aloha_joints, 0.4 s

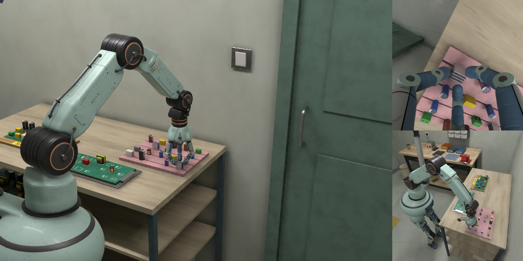R joints 10 42 90 1 43 -102, 542 -101 52, 0 0 -100, -2 100 0, 27, tips 0 -21 146, 19 11 146, -18 11 146. Torso joints 307. Base. Camera -924 -955 918, 81 43 -40, 47 -88 1
[0.180, 0.733, 1.566, 0.023, 0.746, -1.783, 0.19, 0.000, -0.021, 0.146, 0.019, 0.011, 0.146, -0.018, 0.011, 0.146, 0.307, 0.000, 0.000, 0.000]

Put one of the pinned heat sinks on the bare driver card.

[0.180, 0.749, 1.568, 0.023, 0.727, -1.783, 0.19, 0.000, -0.022, 0.146, 0.018, 0.010, 0.146, -0.019, 0.011, 0.146, 0.307, 0.000, 0.000, 0.000]
